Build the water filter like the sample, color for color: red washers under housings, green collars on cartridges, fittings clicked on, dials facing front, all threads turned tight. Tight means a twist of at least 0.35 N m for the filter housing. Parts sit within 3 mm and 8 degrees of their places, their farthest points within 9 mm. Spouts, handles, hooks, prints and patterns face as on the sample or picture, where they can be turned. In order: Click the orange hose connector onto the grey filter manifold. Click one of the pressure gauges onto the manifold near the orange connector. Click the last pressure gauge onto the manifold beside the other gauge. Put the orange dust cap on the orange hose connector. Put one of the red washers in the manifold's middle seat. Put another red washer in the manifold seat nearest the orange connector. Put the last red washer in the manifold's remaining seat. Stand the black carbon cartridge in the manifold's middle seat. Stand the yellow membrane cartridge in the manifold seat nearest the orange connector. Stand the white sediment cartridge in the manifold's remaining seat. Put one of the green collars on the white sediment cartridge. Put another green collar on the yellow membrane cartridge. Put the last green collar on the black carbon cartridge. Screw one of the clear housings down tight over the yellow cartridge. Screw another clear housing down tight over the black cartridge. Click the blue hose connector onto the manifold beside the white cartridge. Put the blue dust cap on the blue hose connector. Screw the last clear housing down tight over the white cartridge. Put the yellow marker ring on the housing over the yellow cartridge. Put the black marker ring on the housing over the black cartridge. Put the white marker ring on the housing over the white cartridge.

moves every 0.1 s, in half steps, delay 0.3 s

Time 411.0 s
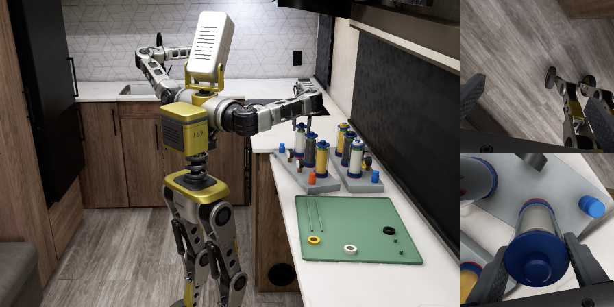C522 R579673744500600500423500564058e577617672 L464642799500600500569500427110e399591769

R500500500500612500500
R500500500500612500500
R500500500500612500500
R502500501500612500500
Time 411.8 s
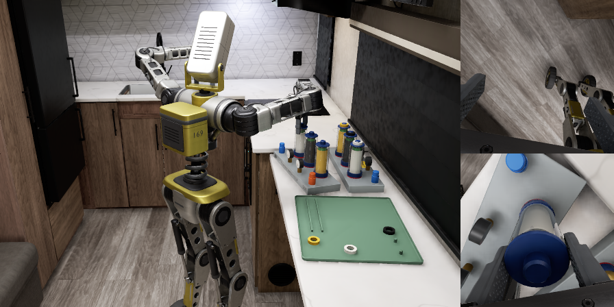C522 R580674744500600500570500571058e577614672 L464642799500600500568500427110e399591769

R501500502500612500500e496490505
R501500502500612500500
R501500502500612500500
R502500501500612500500
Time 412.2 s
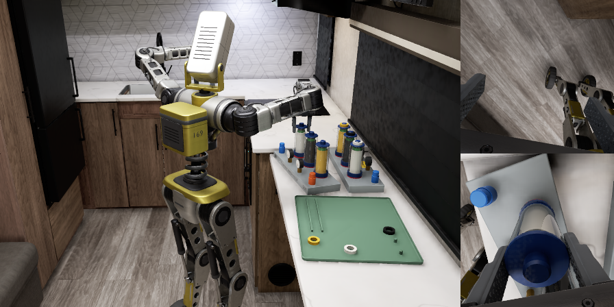C522 R579674744500600500600500496058e576613672 L464642799500600500568500427110e399591769

R502500501500612500500
R504500501500612500500
R504500501500612500500e495486503
R504500501500612500500
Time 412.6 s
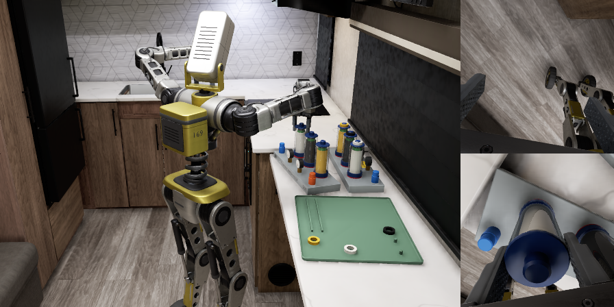C522 R579674744500600500565500424058e576612673 L464642799500600500569500427110e399591769

R504500501500612500500
R504500501500612500500
R504500501500612500500
R504500501500612500500
